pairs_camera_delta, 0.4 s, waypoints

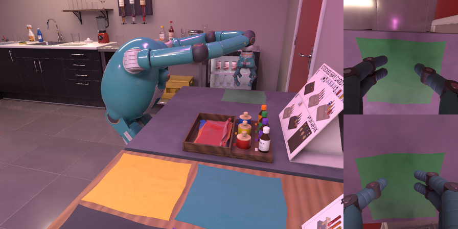R 408 -178 1385, 2 92 38, -95 -11 30, 44, tips 0 -31 146, 12 30 147, -12 30 146. L 466 -249 1550, 2 92 38, 95 10 -30, 44, tips 0 31 145, 12 -30 147, -12 -30 146. Base. Camera 485, -2 -92 -38

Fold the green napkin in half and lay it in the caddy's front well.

R: position x=+0 y=+85 z=+32 rotation rx=+0.1 ry=+0.0 rz=+0.0 grip=-1 thumb thumb_x=+0 thumb_y=+0 thumb_z=+0 index index_x=+0 index_y=+0 index_z=+0 middle middle_x=+0 middle_y=+0 middle_z=+0 | L: position x=-3 y=+84 z=+38 grip=-1 thumb thumb_x=+0 thumb_y=+0 thumb_z=+0 index index_x=+0 index_y=+0 index_z=+0 middle middle_x=+0 middle_y=+0 middle_z=+0
